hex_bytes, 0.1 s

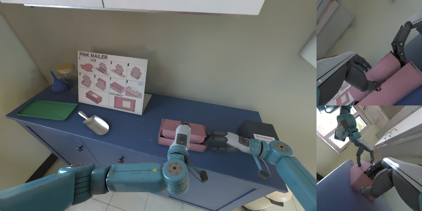R 227 510 295, -68 68 29, -63 -74 25, 40, tips 15 19 124, 22 74 125, 4 75 125. L 105 473 321, 13 78 62, -16 63 -76, 36, tips 15 -21 125, 21 -72 126, 4 -72 126. Base. Head 10 44. Camera 1362, 0 69 72, 100 0 0

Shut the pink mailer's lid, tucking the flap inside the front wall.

800800800800800800BD3800800800800800800800800800800800800800800800A40800800800800800800800800800800800800800800
